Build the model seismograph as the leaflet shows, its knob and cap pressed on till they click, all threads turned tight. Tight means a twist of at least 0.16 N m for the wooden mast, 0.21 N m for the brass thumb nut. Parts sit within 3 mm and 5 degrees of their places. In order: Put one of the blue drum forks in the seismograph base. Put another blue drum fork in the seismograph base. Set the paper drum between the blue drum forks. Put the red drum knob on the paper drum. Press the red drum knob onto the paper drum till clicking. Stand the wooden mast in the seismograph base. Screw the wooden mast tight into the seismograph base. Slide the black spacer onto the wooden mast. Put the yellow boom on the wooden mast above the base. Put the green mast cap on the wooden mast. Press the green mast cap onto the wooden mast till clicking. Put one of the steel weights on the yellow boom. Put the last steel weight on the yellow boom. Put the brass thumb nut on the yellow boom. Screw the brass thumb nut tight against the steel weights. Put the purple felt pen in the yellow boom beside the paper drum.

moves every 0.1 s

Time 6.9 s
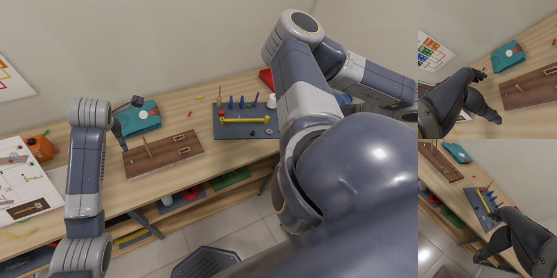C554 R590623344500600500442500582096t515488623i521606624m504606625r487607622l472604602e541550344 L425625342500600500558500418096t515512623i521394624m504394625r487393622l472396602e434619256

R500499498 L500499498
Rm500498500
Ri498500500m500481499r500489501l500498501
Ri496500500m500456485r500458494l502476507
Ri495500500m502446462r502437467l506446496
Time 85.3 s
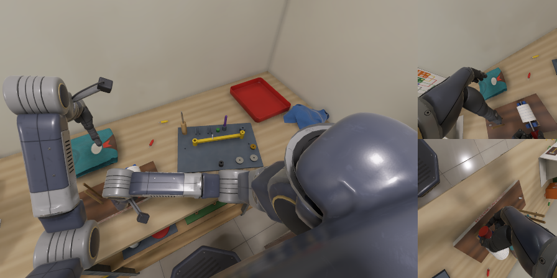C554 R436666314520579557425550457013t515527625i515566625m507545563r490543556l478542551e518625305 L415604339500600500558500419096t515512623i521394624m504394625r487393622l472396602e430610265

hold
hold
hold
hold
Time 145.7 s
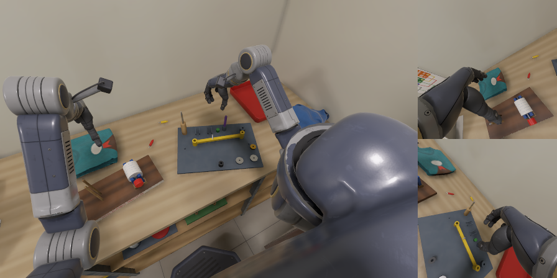C554 R510618382499600495428503570044t515518625i524576625m506577626r490540566l479539559e563611316 L415603337500600500557500418096t515512623i521394624m504394625r487393622l472396602e429608262

R547486496502495500500e531490490
R543487493502496499500e528490489
R538489491502497499500e524491488
R533490491501497500500e521492488
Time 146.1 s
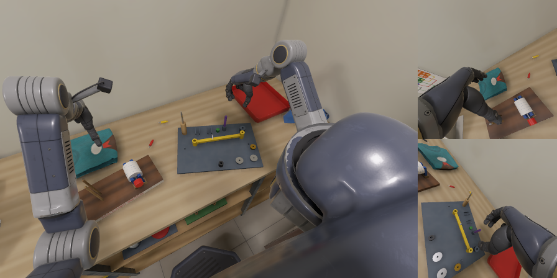C554 R528613379500600498424501565044t515518625i524576625m506577626r490540566l479539559e576607310 L415603337500600500557500418096t515512623i521394624m504394625r487393622l472396602e429608262

R528492491501497500500e518493490
R523493491501498499500e514494491
R517495492501498499500e511495493
R511496494e508496495
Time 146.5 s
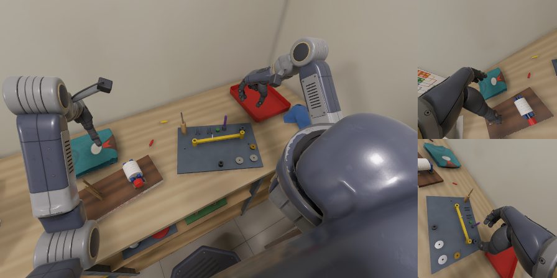C554 R538611376500600500422500563044t515518625i524576625m506577626r490540566l479539559e583604305 L415603337500600500557500418096t515512623i521394624m504394625r487393622l472396602e429608262

R506497496
R502498498
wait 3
R500499498
hold
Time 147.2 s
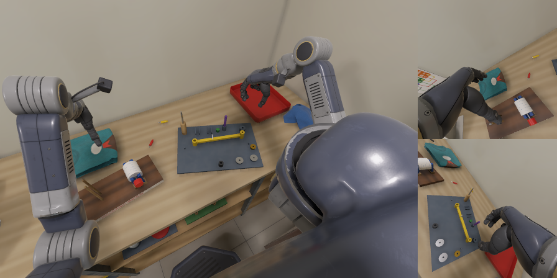C554 R539610376500600500422500563044t515518625i524576625m506577626r490540566l479539559e584604304 L415602337500600500557500418096t515512623i521394624m504394625r487393622l472396602e429608262

R499499497
R499499497
hold
hold
B500499503
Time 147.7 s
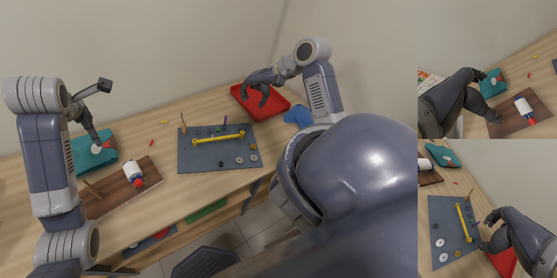C554 R539610376500600500422500563044t515518625i524576625m506577626r490540566l479539559e584604304 L415602337500600500557500418096t515512623i521394624m504394625r487393622l472396602e429608262

B498495515
B497489531
B496484547
B495480557
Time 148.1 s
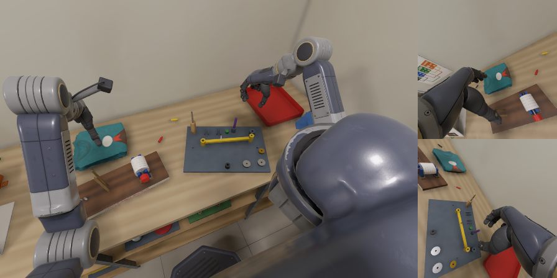C554 R537610377500600500421500561044t515518625i524576625m506577626r490540566l479539559e584604305 L414602335500600500559500419096t515512623i521394624m504394625r487393622l472396602e430608263

B494478563
B494478564
B494480560
B495483550
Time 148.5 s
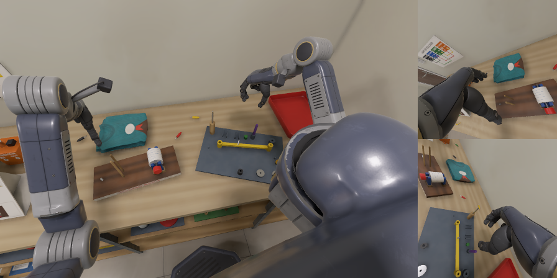C554 R537610376500600500421500561044t515518625i524576625m506577626r490540566l479539559e584603304 L414602334500600500559500419096t515512623i521394624m504394625r487393622l472396602e429607261

B497488536
B498494520
hold
hold
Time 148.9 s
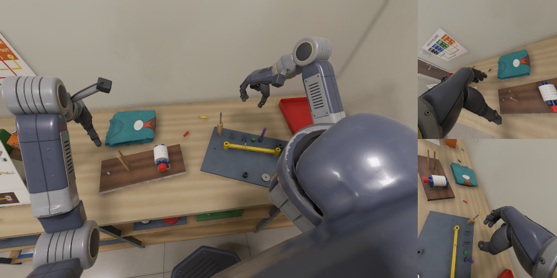C554 R539610375500600500422501563044t515518625i524576625m506577626r490540566l479539559e584603303 L415602336500600500557500418096t515512623i521394624m504394625r487393622l472396602e429607261

hold
hold
hold
hold
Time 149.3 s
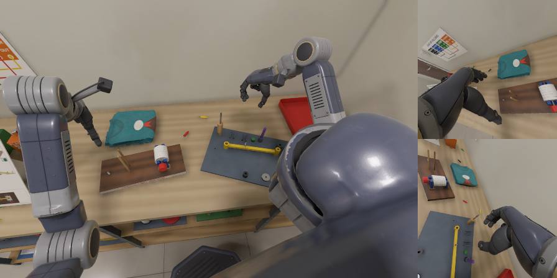C554 R539610375500600500422500562044t515518625i524576625m506577626r490540566l479539559e584603304 L416602336500600500557500418096t515512623i521394624m504394625r487393622l472396602e430607261

hold
hold
L499500498
R500504498e500505501 L500504498e500504500
R500512499e500513501 L500512498e500512501
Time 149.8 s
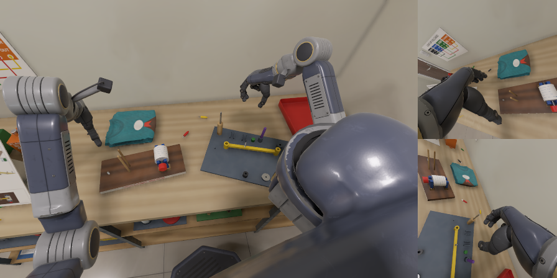C554 R539610375500600500422500562044t515518625i524576625m506577626r490540566l479539559e584604303 L416603336500600500557500418096t515512623i521394624m504394625r487393622l472396602e429608261

R500520499e499519501 L500520499e500519500
R500523499e499522499 L500524499e501522498
R500523498e499522499 L500524499e501522498
R500520498e499521500 L500521498e500521500
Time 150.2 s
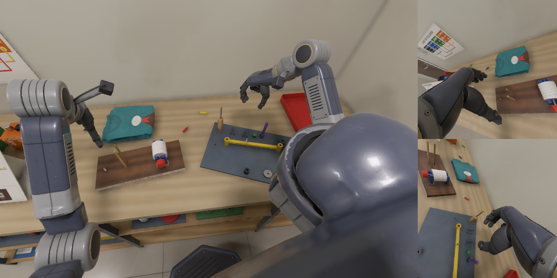C553 R539613375500600500421500562044t515518625i524576625m506577626r490540566l479539559e584606304 L416606335500600500558500419096t515512623i521394624m504394625r487393622l472396602e430610260

R499516498e500519502 L500516498e499518502
R499510499e502513504 L499510498e499513504
R500503499
hold
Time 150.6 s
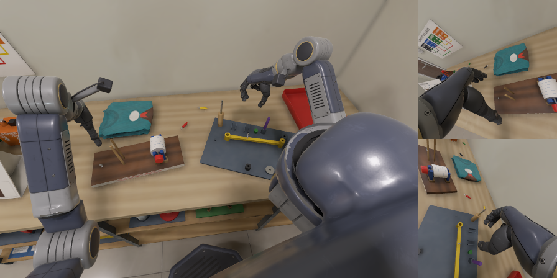C553 R538609376500600500422500562044t515518625i524576625m506577626r490540566l479539559e584603304 L415601336500600500557500418096t515512623i521394624m504394625r487393622l472396602e429607262

hold
L500500498
hold
R497499500500501500500
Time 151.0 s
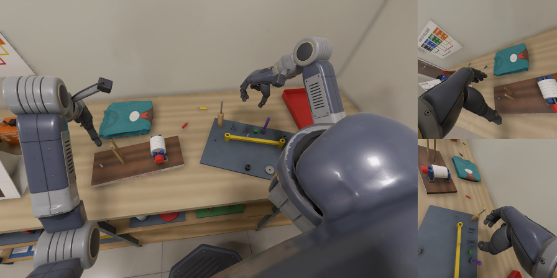C553 R538609376500600500422500562044t515518625i524576625m506577626r490540566l479539559e584603304 L415601336500600500557500418096t515512623i521394624m504394625r487393622l472396602e429607262

R492498504500503500500
R486497509500506500500
R480497513500508500500
R474496517501511500500
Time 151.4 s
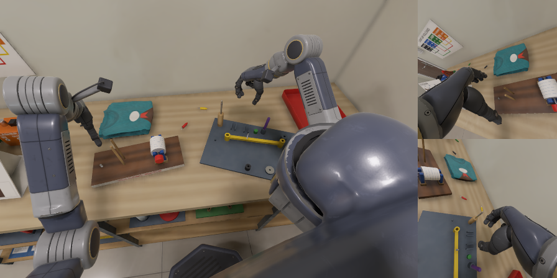C553 R533608380500600499427501569044t515518625i524576625m506577626r490540566l479539559e581602308 L415602336500600500557500418096t515512623i521394624m504394625r487393622l472396602e429607262

R469496522501513500500
R467497524501514500500
R466499523501514500500e484489525
R471504519501512500500
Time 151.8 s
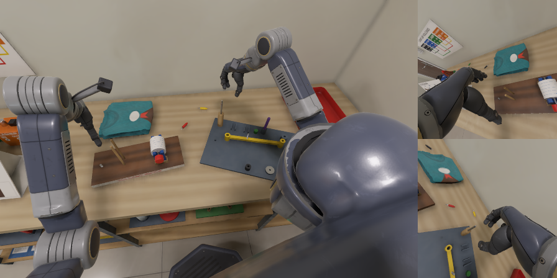C553 R518608391500600500443500582044t515518625i524576625m506577626r490540566l479539559e575598319 L415602336500600500557500418096t515512623i521394624m504394625r487393622l472396602e429607262

R481512512501509500500
R490517506500505500500
R496514502
R499510499
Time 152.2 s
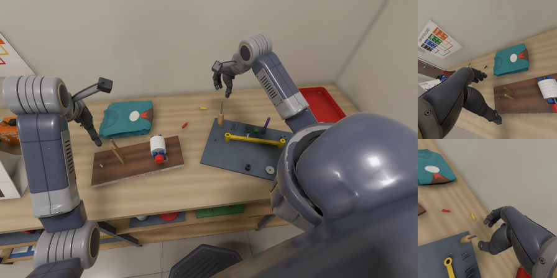C553 R513614395500600499451501587044t515518625i524576625m506577626r490540566l479539559e571599321 L415601336500600500557500418096t515512623i521394624m504394625r487393622l472396602e429607262

R500506498501500500500
hold
R499500499
hold
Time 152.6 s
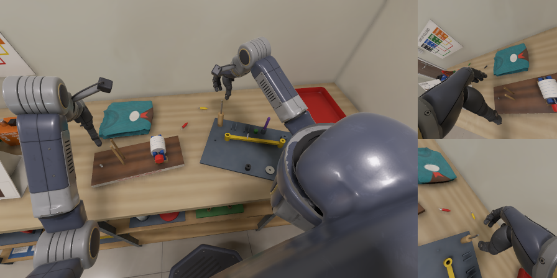C553 R513616395500600500451500587044t515518625i524576625m506577626r490540566l479539559e570601320 L415601336500600500557500418096t515512623i521394624m504394625r487393622l472396602e429607262

hold
R500499498
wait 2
R500507499
R500516499
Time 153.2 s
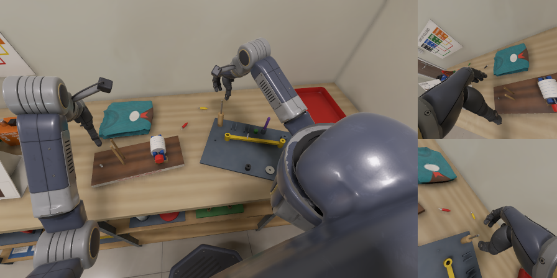C553 R513617395500600500451500587044t515518625i524576625m506577626r490540566l479539559e570601319 L415601336500600500557500418096t515512623i521394624m504394625r487393622l472396602e429607262

R500525498
R500532498
R500536499e497514486
R500537499e497513486
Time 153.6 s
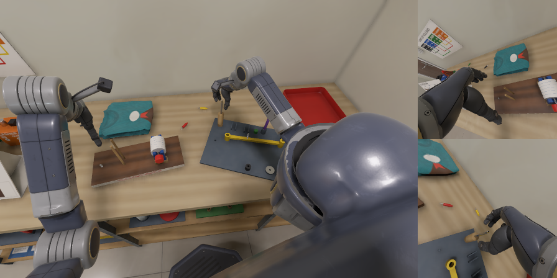C553 R513631395500600500451500587044t515518625i524576625m506577626r490540566l479539559e569607314 L415601336500600500557500418096t515512623i521394624m504394625r487393622l472396602e429607262

R500533498e496512488
R500527498
R500518499
R500511499
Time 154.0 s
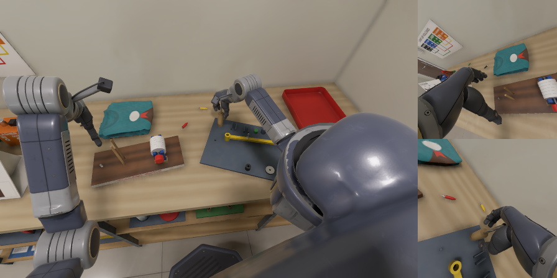C553 R513643395500600500451500587044t515518625i524576625m506577626r490540566l479539559e567612309 L415601336500600500557500418096t515512623i521394624m504394625r487393622l472396602e429607262

R500506498
hold
hold
R500498499
hold
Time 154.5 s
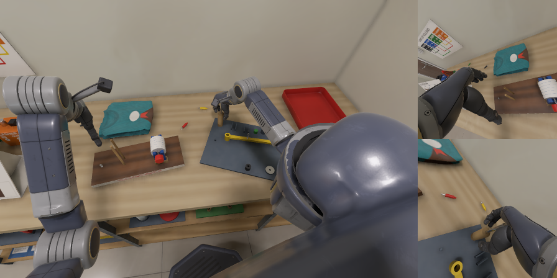C553 R513645395500600500451500587044t515518625i524576625m506577626r490540566l479539559e567613308 L415601336500600500557500418096t515512623i521394624m504394625r487393622l472396602e429607262

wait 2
R500498500
hold
R499499499
hold
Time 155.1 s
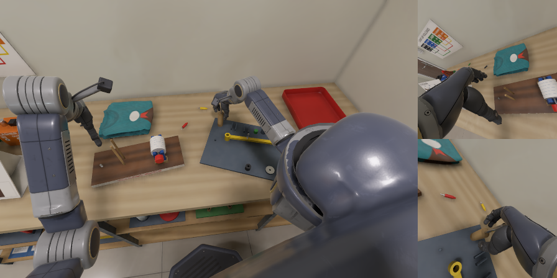C553 R513645395500600500451500587044t515518625i524576625m506577626r490540566l479539559e567612309 L415601336500600500557500418096t515512623i521394624m504394625r487393622l472396602e429607262

hold
Rt500507500i500495500m500494500
hold
Rt500507500i500495500m500494500
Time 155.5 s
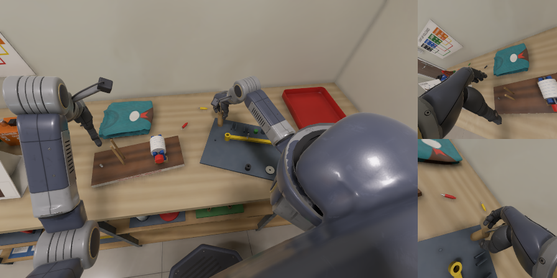C553 R513645395500600500451500587033t515523625i524572625m506571626r490540566l479539559e567612309 L415601336500600500557500418096t515512623i521394624m504394625r487393622l472396602e429607262

Rt500506500i500495500m500494500
Rt500505500i500495500m500494500
Rt500506500i500495500m500494500
Rt500506500i500495500m500494500
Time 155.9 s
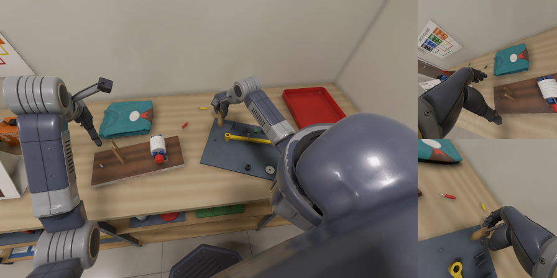C553 R513645395500600500451500587022t515529625i524566626m506565626r490540566l479539559e567612309 L415601336500600500557500418096t515512623i521394624m504394625r487393622l472396602e429607262

Rt500501499i500495500m500499499
Rt500505499i500499500m500498499
Rt501510497i499498499m500496498r500500499l500500499
Rt501515496i499496498m500494498r500500497l500500497
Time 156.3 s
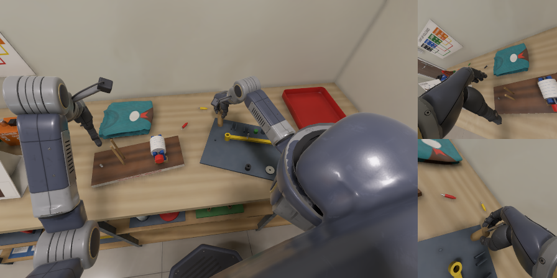C553 R513645395500600500451500587020t515530625i524565626m506564626r490540565l479539559e567612309 L415601336500600500557500418096t515512623i521394624m504394625r487393622l472396602e429607262

Rt501511497
Rr500500497l501500497
Rr500500497
Ri499495499r500500497l501501498
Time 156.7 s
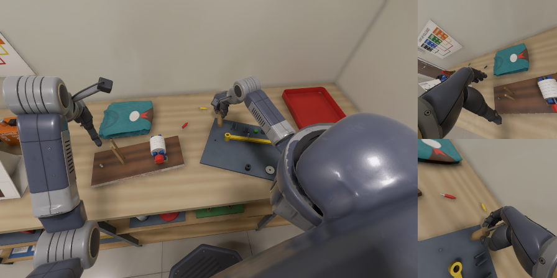C553 R513645395500600500451500587019t515530625i524565625m506564626r490540561l479540555e567612309 L415601336500600500557500418096t515512623i521394624m504394625r487393622l472396602e429607262

Rr500500497l500500498
hold
Rt501511497r500501497l500500498 L496499495
L488499490
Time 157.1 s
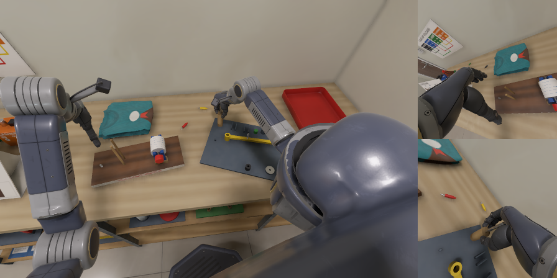C553 R513645395500600500451500587019t515531625i524565625m506564626r490540558l479540553e567612309 L414601335500600500557500418096t515512623i521394624m504394625r487393622l472396602e429607261

Ri499494499 L479500485
Rr499501499l500501499 L473500480
Rt501512497i499494498 L468499476
Rr500501499l500501499 L463499473
